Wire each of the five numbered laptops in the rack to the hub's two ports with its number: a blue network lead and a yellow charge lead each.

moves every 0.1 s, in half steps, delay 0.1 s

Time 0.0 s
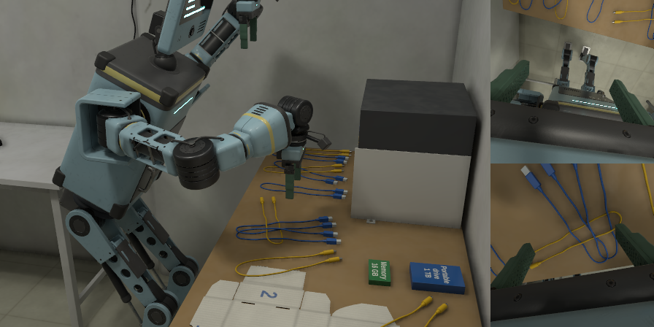C523 R529666596501600500476500403110e468628551 L500587687501600500476501403110e498570753

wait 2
L498502498498500502500
L496502494496498502500
L493502490492496505500
L491504487491494509500
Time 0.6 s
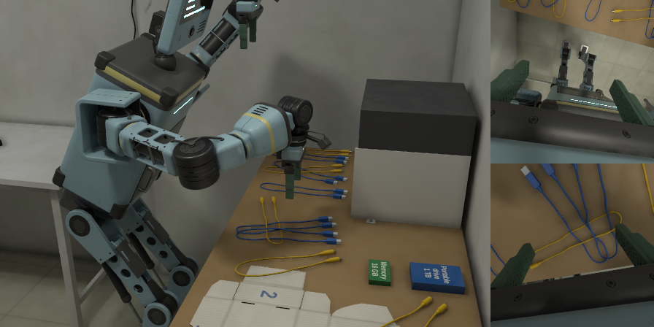C523 R529666596501600500476500403110e468628551 L499587686499600497477497403110e499570754

L489504483489494511500
L486504477485492513500
L482502475483490515500
L478502473481488517500e503508514
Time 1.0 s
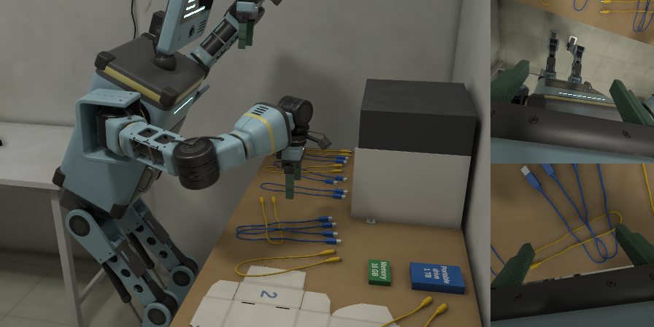C523 R529666596501600500476500403110e468628551 L496588681490599487484485402110e500572755

L476500470477486522500e503510516
L472494466476486526500e507514516
L470490466476484530500e509516513
L467484464476480534500e507516516
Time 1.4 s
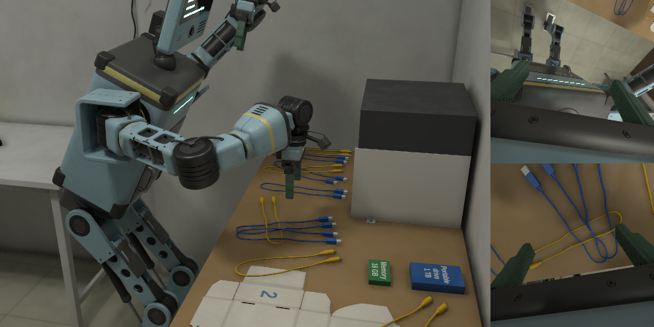C523 R529666596501600500476500403110e468628551 L490587674475592469499468405110e501575758

L467478462477478538500
L467468462475476542500
L467462464475476548500
L470454468476474552500
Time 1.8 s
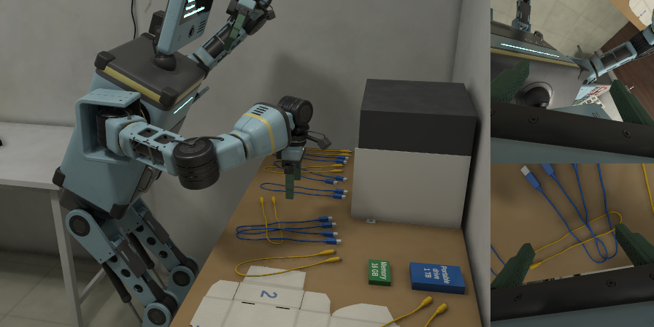C523 R529666596501600500476500403110e468628551 L483581666456573448527456415110e503579761

L476446470478472556500
L480438471480472562500e504520524
L488430475481472568500e502520524
L499424480483472571500
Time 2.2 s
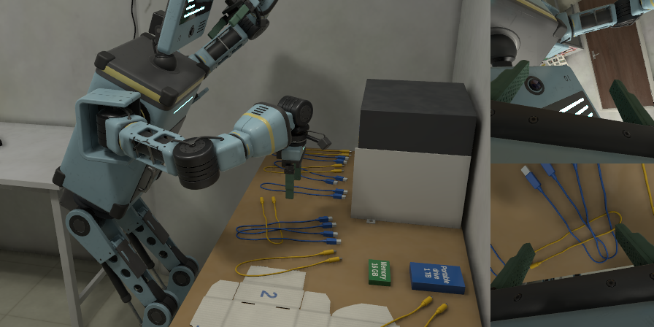C523 R529666596501600500476500403110e468628551 L478566660443536426566467432110e504583766

L511422487483472575500
L524420492486474579500
L538422497488474583500
L550428500490476587500
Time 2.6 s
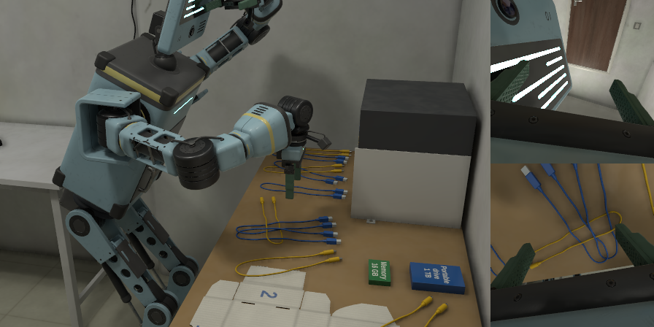C523 R529666596501600500476500403110e468628551 L482551658447501415585502447110e505589771

L563434506490478589500
L577444513490478591500
L589456518491480593500
L598472521491480595500
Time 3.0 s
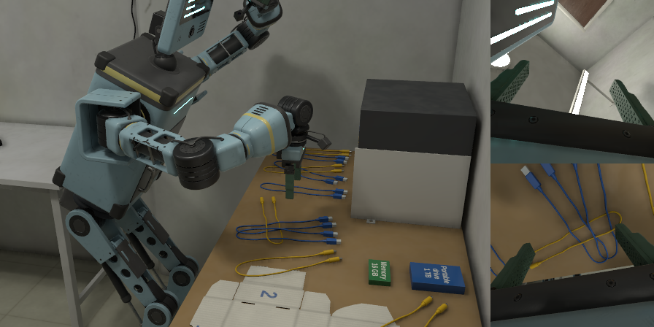C523 R529666596501600500476500403110e468628551 L498539660473467410572555458110e505595776

L604490525491482595500
L608506528491482595500
L611524532491482595500
L605542537491482595500
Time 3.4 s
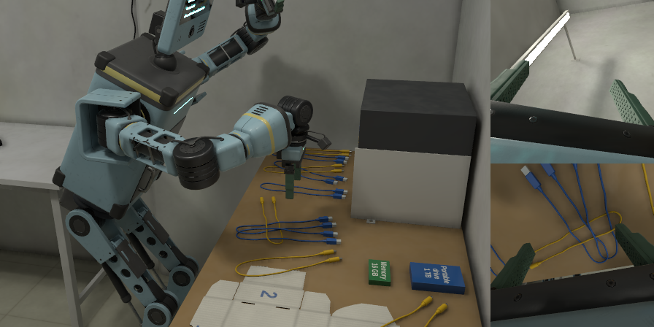C523 R529666596501600500476500403110e468628551 L520539666514456411524588460110e504601782

L599560539491482595500
L589574542491480593500
L577588545490478591500
L563598546490478587500
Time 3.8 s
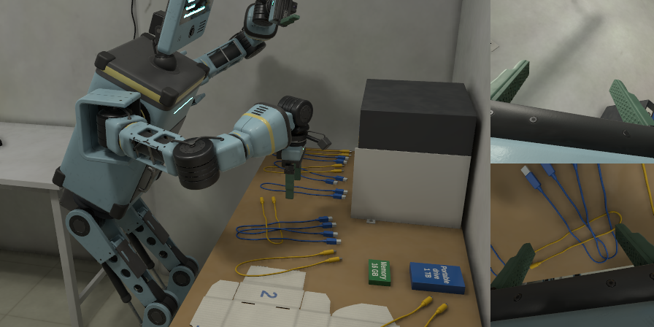C523 R529666596501600500476500403110e468628551 L540554675552473419468582453110e501606786

L549606547492478585500
L533608548494476581500
L519612549496474579500
L504612550495472575500
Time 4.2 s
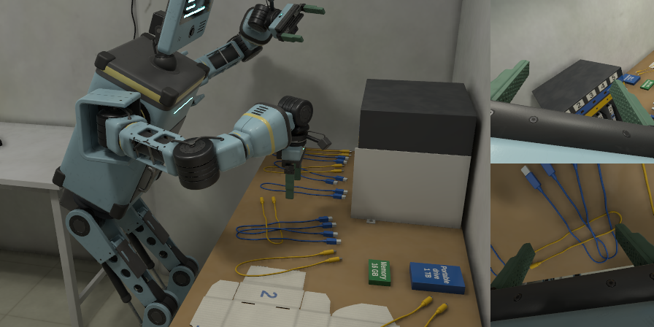C523 R529666596501600500476500403110e468628551 L548577685571507430436549441110e498609791

L492610553499472570500e489514515
L482604553501472566500e491514513
L472600554502472562500e491512511
L466590555506470556500
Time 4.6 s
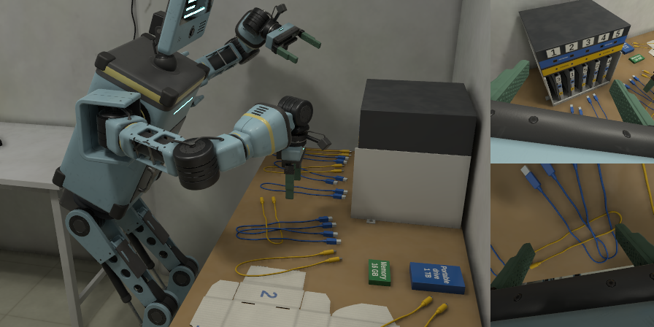C523 R529666596501600500476500403110e468628551 L543603698571547447436512424110e496612794

L460584553508472552500
L456576551509474547500
L454568553511474543500
L454560551511474537500e494508504
